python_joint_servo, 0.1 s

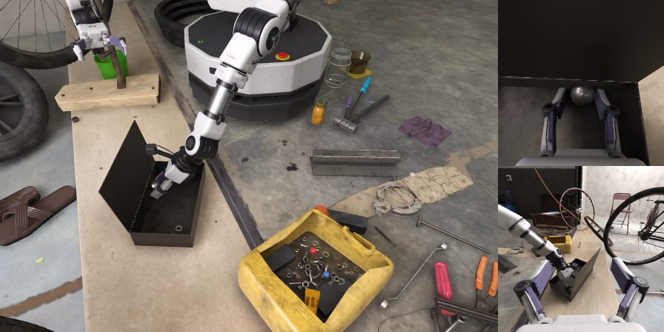R joints 121 35 118 99 -69 -9, 552 -226 354, 63 78 -7, 78 -62 7, 96. L joints 76 -16 40 71 -31 63, 657 -64 20, 22 -62 -76, -94 -34 1, 50. Torso joints 28. Camera 1151 399 713, -68 -25 -69, -36 93 2
right.servo_j([2.110, 0.611, 2.065, 1.732, -1.211, -0.160])
right.gripper.move(0.096)
left.servo_j([1.318, -0.284, 0.691, 1.239, -0.532, 1.103])
left.gripper.move(0.050)
torso.move(0.028)

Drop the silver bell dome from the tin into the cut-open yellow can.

left.servo_j([1.314, -0.284, 0.688, 1.246, -0.533, 1.096])
